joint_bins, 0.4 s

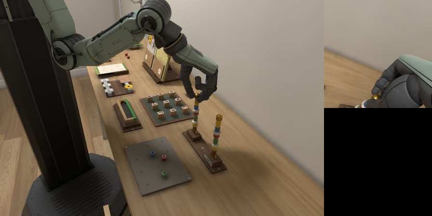R joints -21 16 105 18 -88 -25, 572 271 173, 0 0 -100, 63 77 0, 7, tips 26 42 148, 27 73 151, 5 63 150, -14 50 75. Torso joints 728. Camera 979 -216 528, -64 55 -54, 65 76 0

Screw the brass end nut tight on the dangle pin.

128 128 128 128 128 128 28 116 127 128 135 121 128 134 136 128 128 128 128 128
